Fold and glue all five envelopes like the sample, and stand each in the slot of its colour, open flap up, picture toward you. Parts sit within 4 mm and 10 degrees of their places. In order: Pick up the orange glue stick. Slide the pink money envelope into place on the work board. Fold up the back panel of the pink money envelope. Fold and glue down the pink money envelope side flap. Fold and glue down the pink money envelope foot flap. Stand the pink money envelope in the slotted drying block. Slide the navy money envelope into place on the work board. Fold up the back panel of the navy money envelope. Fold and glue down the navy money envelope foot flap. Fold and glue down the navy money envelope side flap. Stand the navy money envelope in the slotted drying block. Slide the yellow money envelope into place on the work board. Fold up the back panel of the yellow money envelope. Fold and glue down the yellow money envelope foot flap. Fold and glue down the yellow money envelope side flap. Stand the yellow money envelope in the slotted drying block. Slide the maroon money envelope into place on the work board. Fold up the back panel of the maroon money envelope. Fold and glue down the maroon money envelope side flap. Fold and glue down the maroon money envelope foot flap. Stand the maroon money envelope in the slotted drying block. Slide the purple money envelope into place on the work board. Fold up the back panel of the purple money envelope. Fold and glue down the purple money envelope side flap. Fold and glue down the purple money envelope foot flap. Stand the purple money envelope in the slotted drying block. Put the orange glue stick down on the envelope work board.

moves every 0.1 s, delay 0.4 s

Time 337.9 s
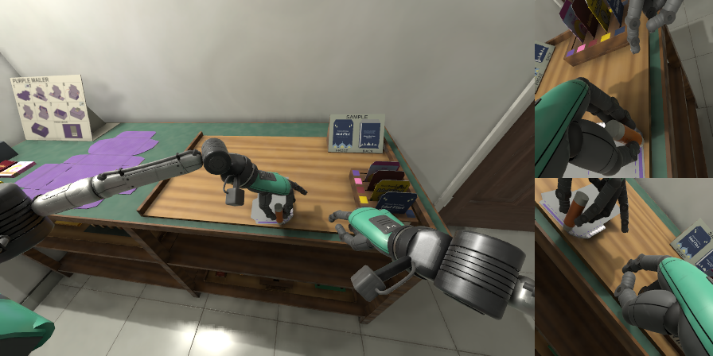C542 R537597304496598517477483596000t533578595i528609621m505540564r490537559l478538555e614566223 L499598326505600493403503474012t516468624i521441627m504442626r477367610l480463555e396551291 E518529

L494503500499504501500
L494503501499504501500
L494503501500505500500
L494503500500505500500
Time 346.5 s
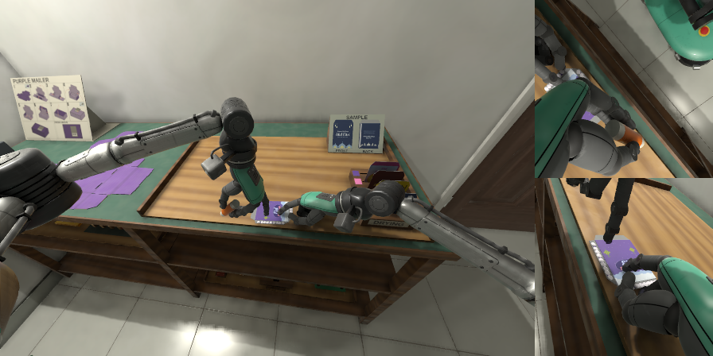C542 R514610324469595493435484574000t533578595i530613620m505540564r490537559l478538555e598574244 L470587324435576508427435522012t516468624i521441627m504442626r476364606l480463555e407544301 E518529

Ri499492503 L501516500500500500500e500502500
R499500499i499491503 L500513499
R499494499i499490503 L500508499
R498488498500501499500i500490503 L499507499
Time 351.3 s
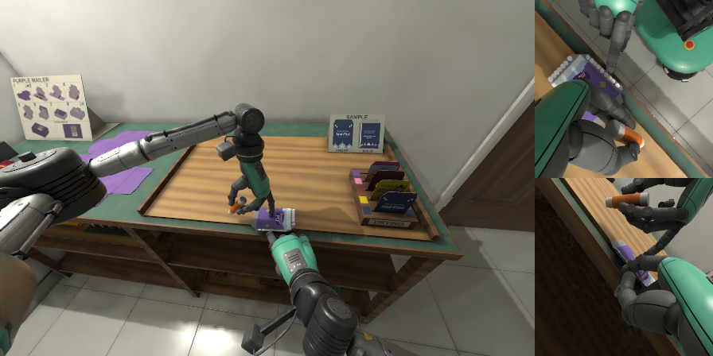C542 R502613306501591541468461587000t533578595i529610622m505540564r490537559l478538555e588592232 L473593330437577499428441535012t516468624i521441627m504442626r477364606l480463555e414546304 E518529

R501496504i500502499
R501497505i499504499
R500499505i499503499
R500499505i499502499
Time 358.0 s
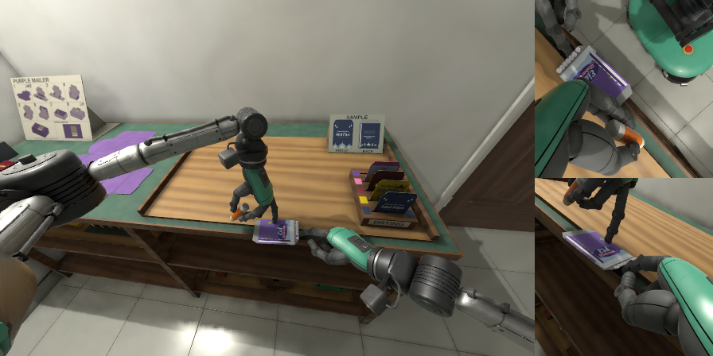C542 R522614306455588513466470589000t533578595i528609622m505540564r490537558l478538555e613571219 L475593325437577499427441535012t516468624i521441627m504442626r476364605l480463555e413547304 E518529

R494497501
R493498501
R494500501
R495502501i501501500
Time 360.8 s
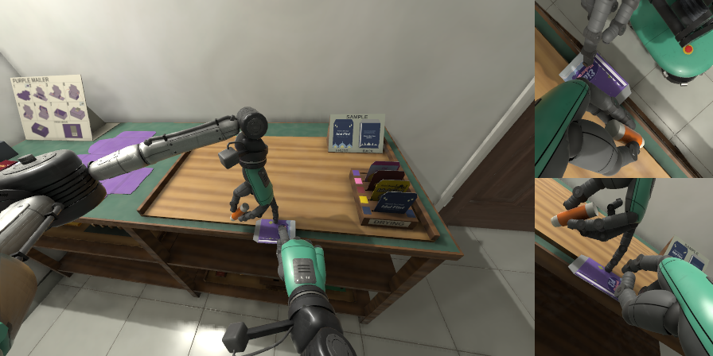C542 R504605301496588548507452587000t533578595i529609621m505540564r490537558l478538555e581598223 L475593325436577499428441535012t516468624i521441627m504442626r476362604l480463555e413547304 E518529

hold
hold
hold
Rt500494508i499500501m500499504
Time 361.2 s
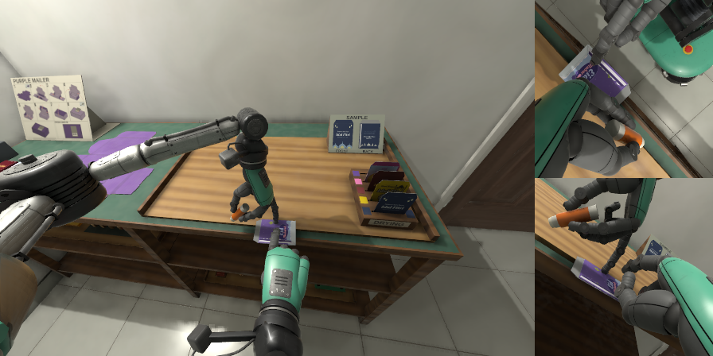C542 R500606300511584553517446582000t533578595i529609621m505540564r490537558l478538555e569603225 L475593325437577499428441535012t516468624i521441627m504442626r476362604l480463555e414547304 E518529

Rt497472524i497498502m500500522r500501501
Rt490435532i496497503m500526553r500500502l501500501
R500501500t488427522i496494503m501559555r500501505l501500502
Rt486438506i497497501m501558537r500503507l501501504
Rt490465496r500503506
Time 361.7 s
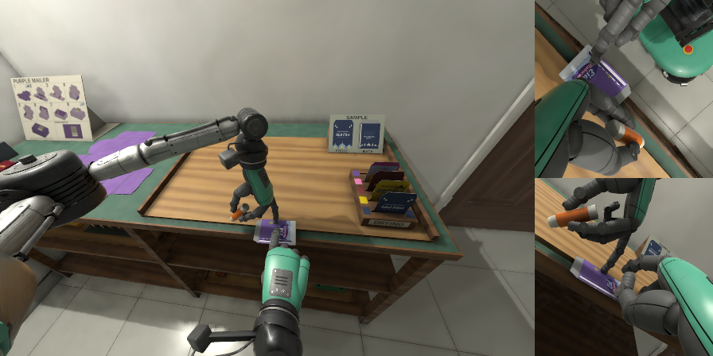C542 R500605300511584553516446582000t533577596i529610621m505540565r490537558l478538555e568603225 L475593325437577499428441535012t516468624i521441627m504442626r476362604l480463555e413547304 E518529

R500500501t494483497m501519500
Rt497492498i500503499m500511499
hold
R498500501502501500500t499509501i501498500m500493500l500500501
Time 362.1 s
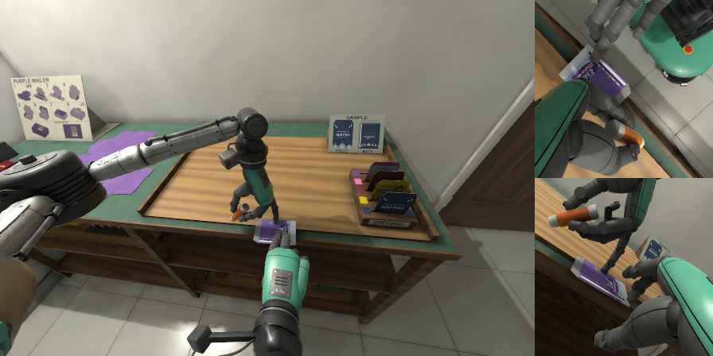C542 R500606300511584553516446582076t522506627i524605624m506586625r490538563l479538557e568603225 L475593325437577499428441535012t516468624i521441627m504442626r476362604l480463555e413547304 E518529

R493499502507502498500t500512501i500491500m500488500
R488499502511504497500t500511501i500490500m500488500
R486499502512504496500t500511500m500488500
R486500503512504496500t500512500i500493499m500488500
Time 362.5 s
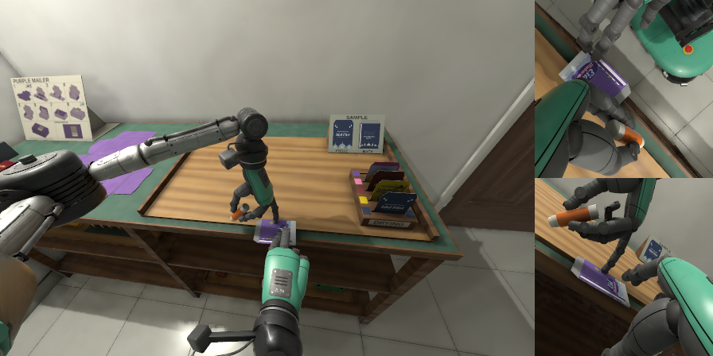C542 R500606300511584553516446582096t515488623i523603625m506606625r490541566l479539559e568603225 L475593325437577499428441535012t516468624i521441627m504442626r476362603l480463555e413547304 E518529

R487501503512504497500t500512500i500489500m500488500
R487503503512504497500t500511500i500488500m500488500e485500508
R487504503512504497500t500511500i500488500m500488500e484499509
R487506503512504497500t500510500i500488500m500488500
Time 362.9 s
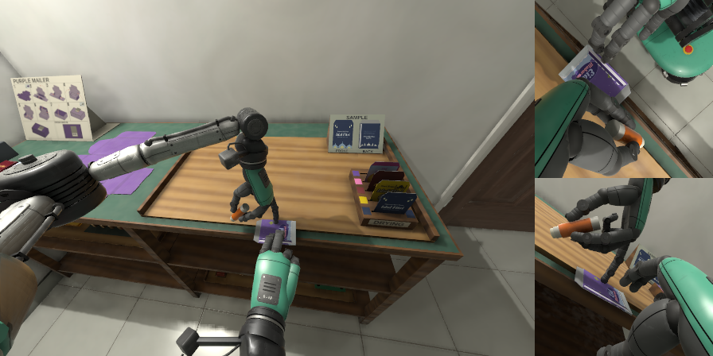C542 R496605301517576563518435573076t515501625i523592626m506592625r490541566l478539560e564604226 L475593325437577499428441535012t516468624i521441627m504442626r476361603l480463555e413547304 E518529

R487508503512505497500t500509500i500488500m500489500
R490508507510504497500t500509500i500489500m500495500
R499504513t500503500i500494500m500496500
R506501518t500504500i500497500
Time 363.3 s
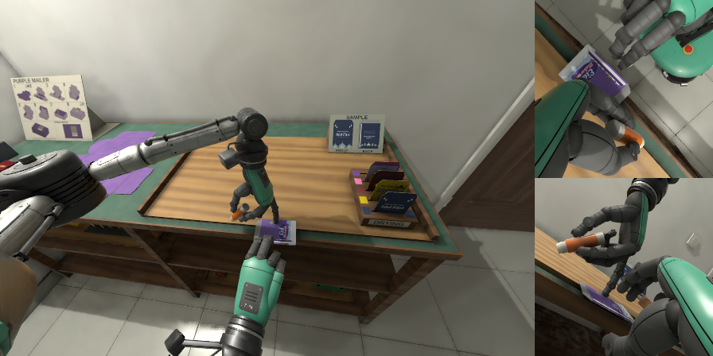C542 R491605302525562574518422559048t515515625i523580626m506576625r490541566l478539560e557604229 L475593325437577499428441535012t516468624i521441627m504442626r476361603l480463555e413547304 E518529

R508501519500499500500t500502499i500498499m500497499r500500499
R507501518t500509498i500495499m500495499r500500498l501501498
R505500515500500500500t500502500i501500500m501500500r500499500l500501500
R504500511m500501501
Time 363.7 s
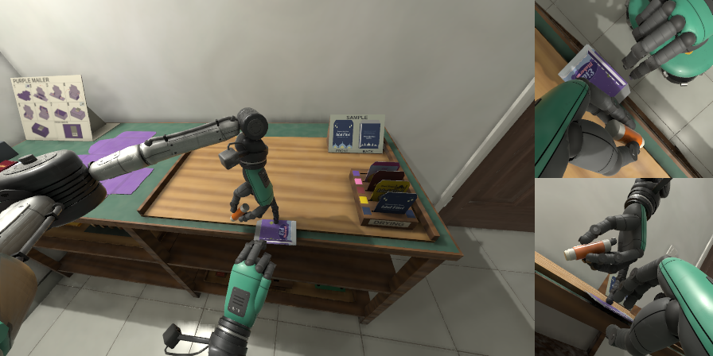C542 R488607305531550581518413547026t515526625i523566626m506567625r490541566l478539560e551603232 L475593325437577499428441535012t516468624i521441627m504442626r475361603l480463555e414547304 E518529

R503500507r500500501l500500501
R502500504i500501500
Rm500501500
hold
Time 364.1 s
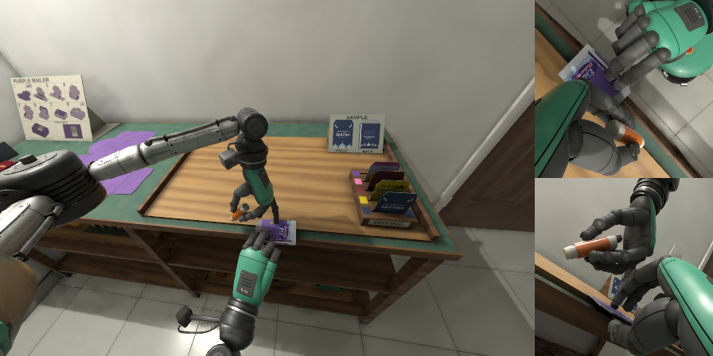C542 R490607313531550581517413547017t515531623i524563625m506563625r490540565l479539559e552602234 L475593325437577499428441535012t516468624i521441627m504442626r476361603l480463555e413547304 E518529

hold
Rt500505500i500495500m500494500
Rm500494500
Rt500505500i500495500m500494500
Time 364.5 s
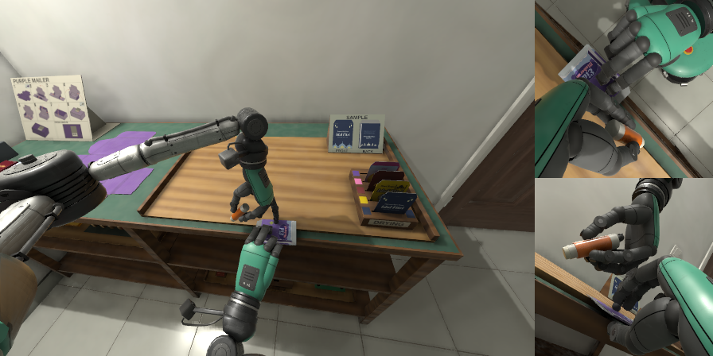C542 R491607315531550581518413547022t515529624i524565625m506566626r490540566l479539560e552602235 L475593325437577499428441535012t516468624i521441627m504442626r475361603l480463555e413547304 E518529

Rt500505500i500495500m500494500
Rt500505500i500495500m500494500
Rt500499500i500495500m500494500
Ri500495500m500494500
Rt500499499i500495500
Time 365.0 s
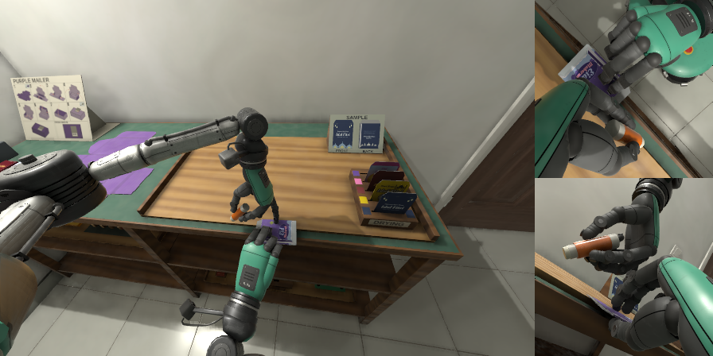C542 R491607315531550581518413547012t515533625i524560625m506559626r490540566l479539560e552602235 L475593325437577499427441535012t516468624i521441627m504442626r475361603l480463555e413547304 E518529

Rt501509498i499497499m500497498 L499501499
Rt502526490i497491495m499490493r500500497l500500498 L500494499
R500499501t505539481i496485491m498483488 L499483500
R500497500t505540477i495482490m497478486r500500497l501500497 L495471502r500502502e500482503
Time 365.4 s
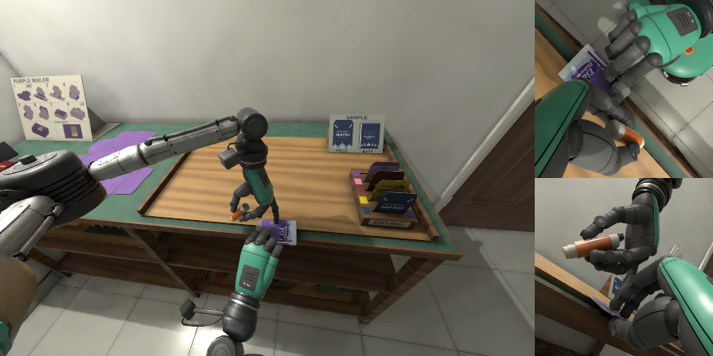C542 R491607315531550581518413547006t515533625i524554626m506552626r490540566l479539560e552602235 L475593325437577499427441535012t516468624i521441627m504442626r475361603l480463555e413547304 E518529

R500493500t505537479i495483491m497478486r500500497e502498504 L487469504e492477499
R500484500i492485492r500500497l501501497 L476475508r500501501e485483494
R500473500i494483491m497478485r500500497 L468482510e482490491
R500464500r500500497l500500498 L465486511e480493489
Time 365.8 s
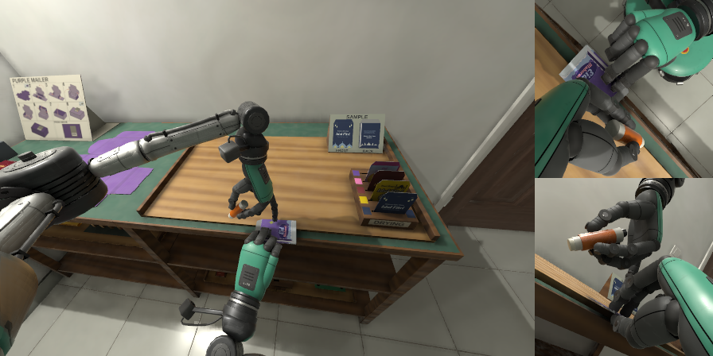C542 R491606315531549581518413546000t516539623i526551624m507553625r490540564l478539558e552602234 L474588324435576499429439536012t516468624i521441627m504442626r474362603l480463555e414546304 E518529

R500466500r500500497l500500498 L471489509
R500481500 L485494504
Rt506533481i495481490r499501498l500501498
hold
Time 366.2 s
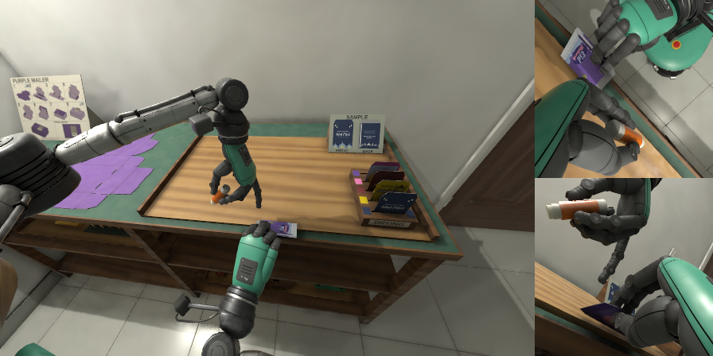C542 R491598315531550581518413547000t515542622i524551624m507552625r490540560l479540555e553601236 L464579328434575499430439536012t516468624i521441627m504442626r474363605l480463555e408539302 E518529

hold
Rr500501499l500501499 L500500500
hold
R499499499
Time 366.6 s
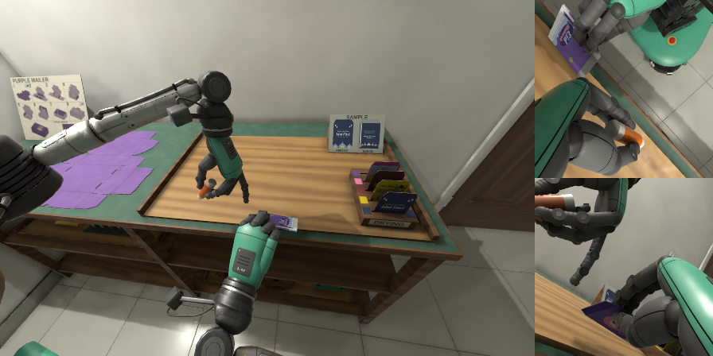C542 R491591315531550581518414547000t515542622i524552624m507552625r490541558l479541553e553600238 L458576329434575499430439536012t516468624i521441627m504442626r474363605l480463555e404537299 E518529

Rr500501499l500500499
hold
R500500499
hold
R501498500
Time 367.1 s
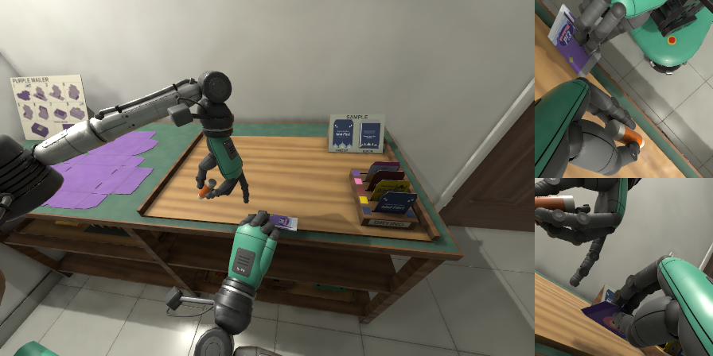C542 R491591314531550581518413547000t515542622i524552624m507552625r490542557l478542552e553600238 L458576329434575499430439536012t516468624i521441627m504442626r474363605l480463555e404537300 E518529

R508486506498497506500
R516471513495493512500
R520462517493491515500
R521461517493490516500e519494506
R520461517494491516500e517493508
R520461518494491516500e513494508
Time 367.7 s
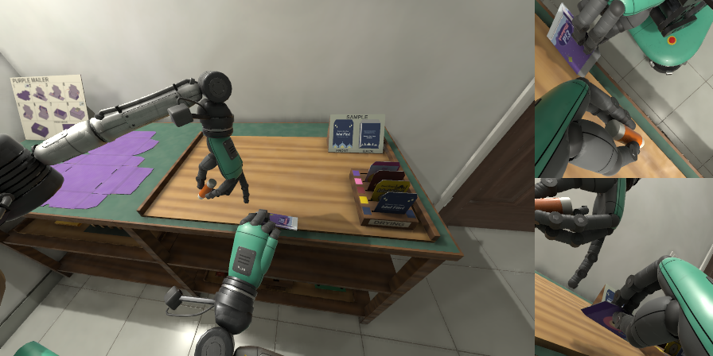C542 R492589315528552581520415548000t515542622i524552624m507552625r490542556l478542551e554600238 L458577329434575499430439536012t516468624i521441627m504442626r474363605l480463555e404537300 E518529

R521464518494491516500e510494507 L504501502502499497500
R522469518494491515500e511493507 L508501503504498493500
R523476519494491515500e520488510 L510501504506498491500
R523483520493491516500t506532482m497477485r500501500e530484511 L510501504506499491500
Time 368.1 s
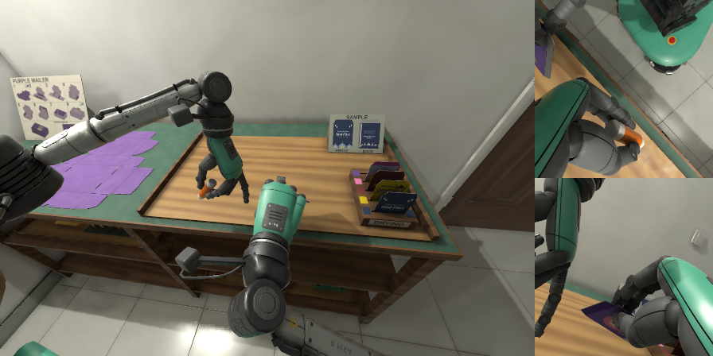C542 R499573323504563577531426560000t515542622i524552624m507552625r490542556l478542551e562598240 L458577329434575499430439536012t516468624i521441627m504442626r474363605l480463555e404537300 E518529

R524490521493491516500e530486506 L510502504506498491500
R525495522493491516500 L510502504506498491500
R525497522493491516500 L510502504506498491500
R524497522494491516500 L510502504506498490500
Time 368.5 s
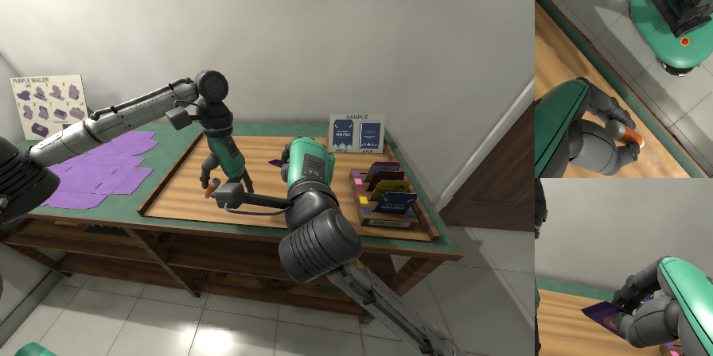C542 R508560330478568570537440570000t515542622i524552624m507552625r490542556l478542551e568595244 L461577331440580502424443531012t516468624i521441627m504442626r474363605l480463555e403538299 E518529

R524498523494491516500 L509502504506498490500
R525499523493491516500 L510502504507498491500
R525498523493491516500 L510502504507498491500
R525498522494491516500 L510503503506499491500
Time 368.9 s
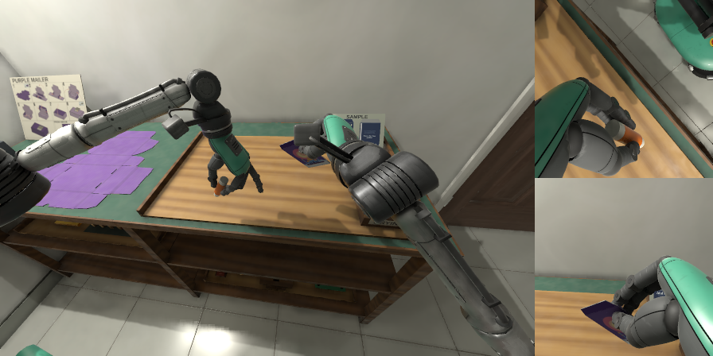C542 R517557339454567558540457581000t515542622i524552624m507552625r490543556l478542551e578590245 L466578333451587508417451524012t516468624i521441627m504442626r474363605l480463555e400538297 E518529

R524498522494491516500 L509502503506499491500
R525498523493491516500 L510502504506498491500
R525499523493491516500 L510502504506498491500
R526499522494491515500 L510503504506498491500
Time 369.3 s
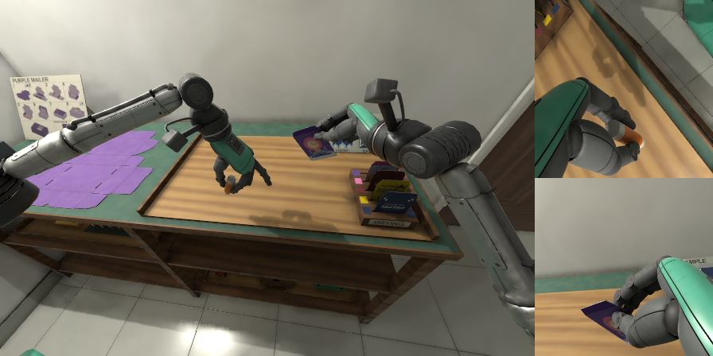C542 R527556348432558545536474589000t515542622i524552624m507552625r490543556l478542551e583587245 L470580335463592515410461517012t516468624i521441627m504442626r474363605l480463555e397539294 E518529

R535500518495492514500 L510503503506498491500
R545501513495494512500 L509503503506498491500
R552504504496496508500 L510502504506498491500
R554506497 L510502503506499491500
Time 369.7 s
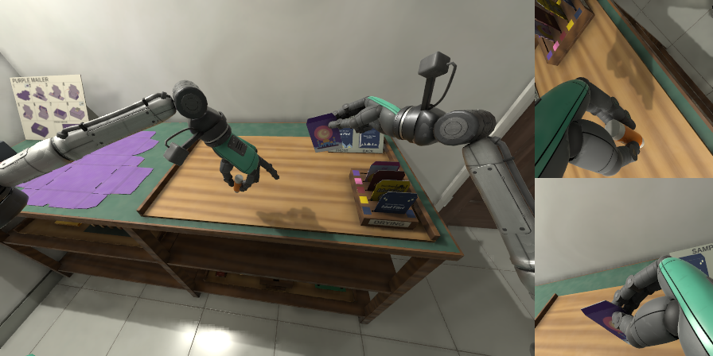C542 R537554358415543529528490596000t515542622i524552624m507552625r490543556l478542551e585582249 L475581337474594523405471512012t516468624i521441627m504442626r474363605l480463555e394540291 E518529

R554511493 L510503503506499490500
R551518492 L509503503506498491500
R537532494 L506502502504499494500
R522543497
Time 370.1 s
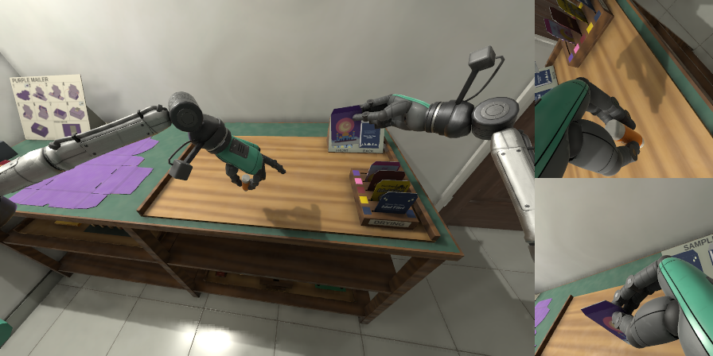C542 R554555362406529517519501598000t515542622i524552624m507552625r490543556l478542551e587576253 L480582339486594530402483507012t516468624i521441627m504442626r474363605l480463555e391541288 E518529

R508533498
R502512499
Rt505532483m497477484
hold
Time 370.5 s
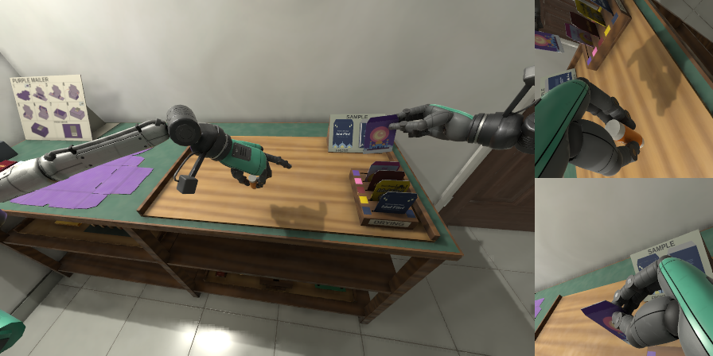C542 R574563360406529517518501598000t515542622i524552624m507552625r490543556l478542551e591575251 L484583340496593537400494505012t516468624i521441627m504442626r474363605l480463555e389542286 E518529

L500499500
R500500500
hold
L500499500
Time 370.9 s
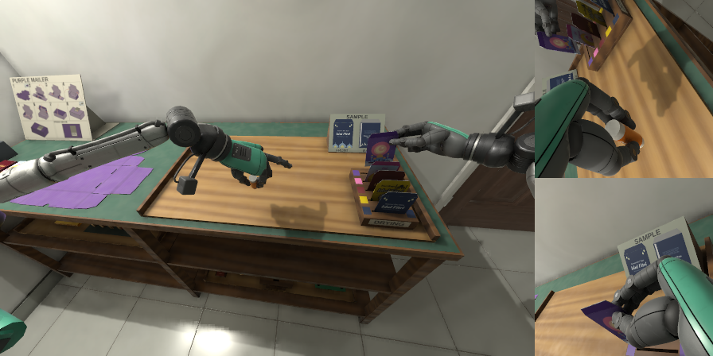C542 R577571359406529517518501598000t515542622i524552624m507552625r490543556l478542551e591577249 L484583340497593537400495505012t516468624i521441627m504442626r474363605l480463555e389542286 E518529

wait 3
R501506499502501500500
R502511499503501500500
R502512499502501500500
R501509499
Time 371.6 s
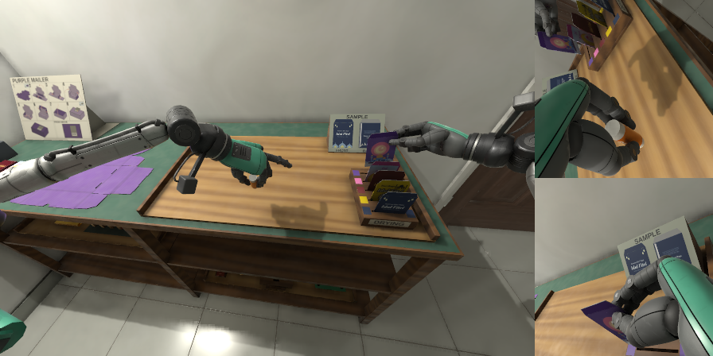C542 R577571359406529517518501598000t515541623i524551624m506551625r490543556l478542551e591577249 L484583340497593537400495505012t516468624i521441627m504442626r474363605l480463555e389542286 E518529

hold
R500501500
hold
hold
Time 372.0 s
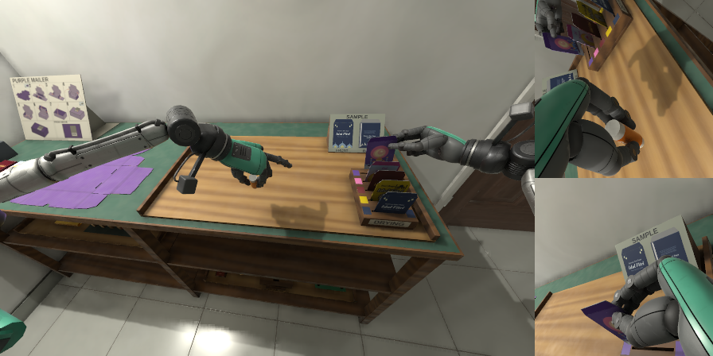C542 R577575359406528519519498598000t515541623i524551624m506551625r490543556l478542551e590579248 L484583340497593537400495505012t516468624i521441627m504442626r474363605l480463555e389542286 E518529

R500502500
R500505499500500499500
R500505499
R500504499
R500504500
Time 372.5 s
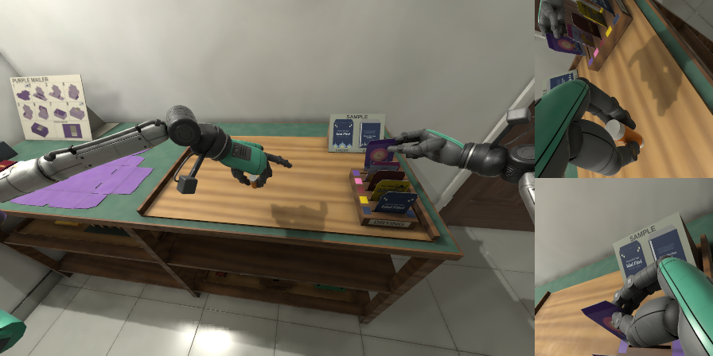C542 R577576359406528519520498598000t515541623i524551624m506551625r490543556l478542551e589579248 L484583340497593537400495505012t516468624i521441627m504442626r474363605l480463555e389542286 E518529

R500504500
hold
hold
hold
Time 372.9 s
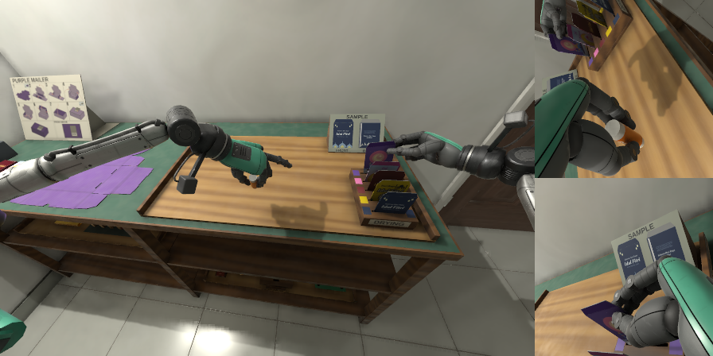C542 R577578359406529519520498598000t515541623i524551624m506551625r490543556l478542551e589580248 L484583340497593537400495505012t516468624i521441627m504442626r474363605l480463555e389542286 E518529

hold
R497501500501500501500
R496502500
R497503500500500502500
R500503500500500502500
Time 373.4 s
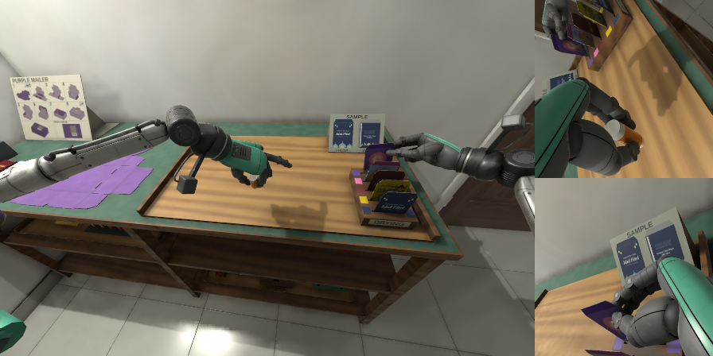C542 R577579359406529519520498598000t515541623i524551624m506551625r490543556l478542551e589580248 L484583340497593537400495505012t516468624i521441627m504442626r474363605l480463555e389542286 E518529

R504508499501500505500t505531483i495481489m497477483
R507511499502500508500
R508513499501500509500
R506511499501500507500
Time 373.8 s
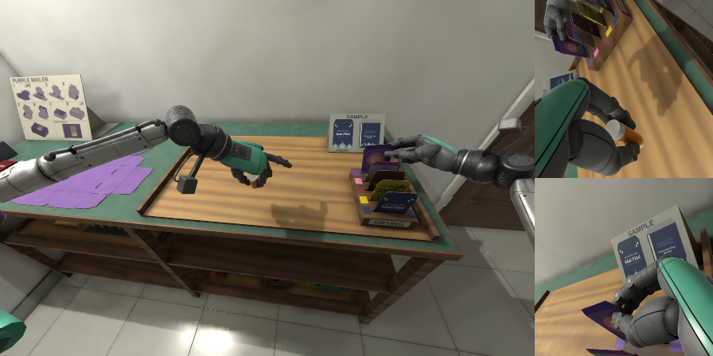C542 R576580359406527520520498598000t515541623i524551624m506552625r490543556l478542551e588581248 L484583340497593537400495505012t516468624i521441627m504442626r474363605l480463555e389542286 E518529

R503509499
R501506499500500501500
hold
hold
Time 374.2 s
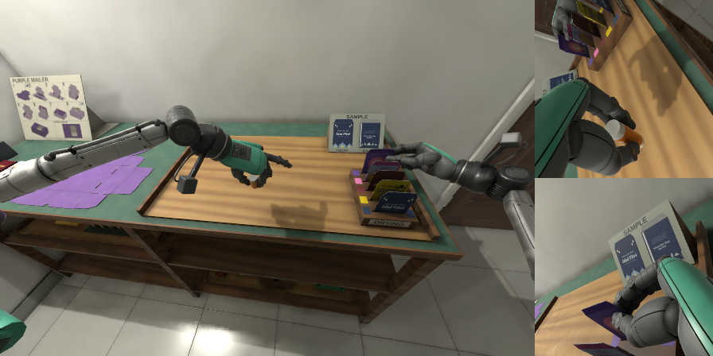C542 R579585359403516520520498598000t515541623i522551624m506551625r490543556l478542551e586581249 L484583340497593537400495505012t516468624i521441627m504442626r474363605l480463555e389542286 E518529

R500500500
hold
Rt502513494i500499500m500496498l501500500
Rt499485499i500499500m500499500
Ri500499500m500499500
Rt499484498
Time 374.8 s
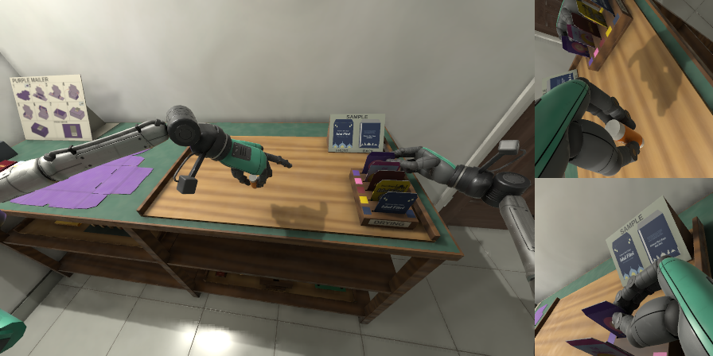C542 R579587359403514520520498598000t515541623i522551624m506551625r490543556l478542551e586581249 L484583340497593537400495505012t516468624i521441627m504442626r474363605l480463555e389542286 E518529

Rt499491500
Rt500500502
Rt500504503
Rt500506503
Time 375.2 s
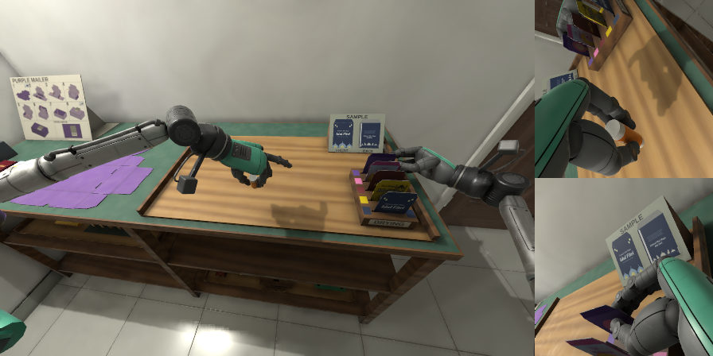C542 R579587359403514520520498598006t514530622i522551624m507551625r490543556l478542551e586581249 L484583340497593537400495505012t516468624i521441627m504442626r474363605l480463555e389542286 E518529

Rt500504501
hold
hold
R502499500
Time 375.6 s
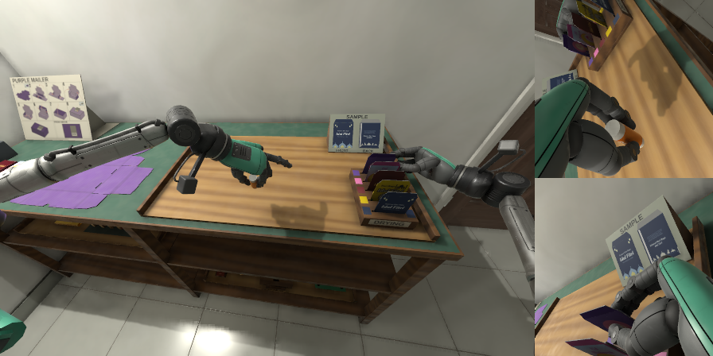C542 R579587359403514520520498598009t514528623i522551624m507551625r490543556l478542551e586581249 L484583340497593537400495505012t516468624i521441627m504442626r474363605l480463555e389542286 E518529

R505499500
R508498500
R511496499
R516490498
R518483497
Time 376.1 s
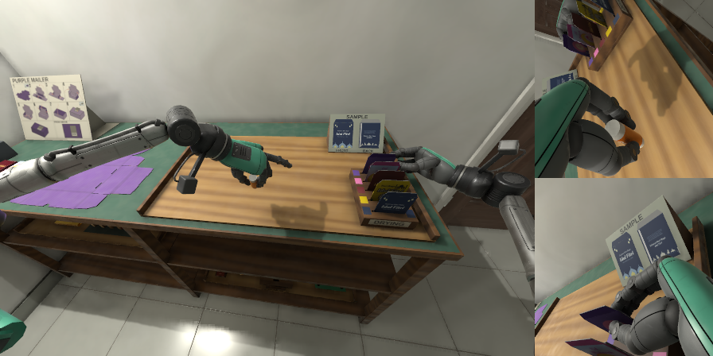C542 R579587359403514520520498598006t514531624i522551624m507551625r490543556l478542551e586581249 L484583340497593537400495505012t516468624i521441627m504442626r474363605l480463555e389542286 E518529

R514470497
R508459499
R498455500e509493498
R490458501e507495498
